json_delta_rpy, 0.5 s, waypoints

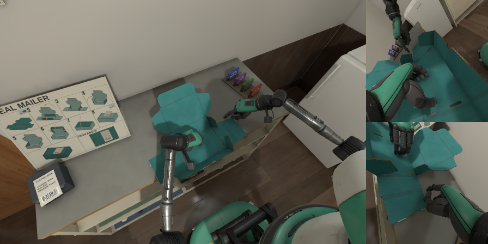R 531 -213 830, 4 3 -100, 73 68 5, 0, tips 33 78 94, 29 110 122, 5 41 64, -10 38 59, -22 37 54. L 502 67 819, 13 2 -99, -10 100 1, 63, tips 15 -8 124, 21 -86 126, 4 -85 125, -13 -86 122, -28 -88 109. Base. Camera 222 260 1578, 47 -25 -85, -46 -89 0

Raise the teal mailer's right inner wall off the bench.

{"right": {"position": {"x": 5.1, "y": 0.3, "z": -27.1}, "rotation": {"roll": -0.1, "pitch": -0.4, "yaw": -0.6}, "thumb": {"thumb_x": -0.6, "thumb_y": 0.1, "thumb_z": -0.1}, "index": {"index_x": 0.1, "index_y": 0.0, "index_z": 0.0}, "middle": {"middle_x": 0.0, "middle_y": 0.0, "middle_z": -0.1}, "ring": {"ring_x": -0.2, "ring_y": 0.2, "ring_z": 0.0}, "little": {"little_x": 0.1, "little_y": 0.5, "little_z": 0.7}}, "left": {"position": {"x": -0.7, "y": 1.2, "z": -3.5}, "rotation": {"roll": 0.6, "pitch": 0.0, "yaw": -0.1}, "grip": 0.64, "thumb": {"thumb_x": 0.5, "thumb_y": 0.1, "thumb_z": 0.0}, "index": {"index_x": 0.3, "index_y": 2.9, "index_z": 0.0}, "middle": {"middle_x": 0.0, "middle_y": -0.2, "middle_z": 0.0}, "ring": {"ring_x": 0.0, "ring_y": -0.3, "ring_z": 0.0}, "little": {"little_x": 0.1, "little_y": 0.1, "little_z": -0.2}}, "base": {"forward": 0.0, "left": 0.1, "turn_left": 0.0}}
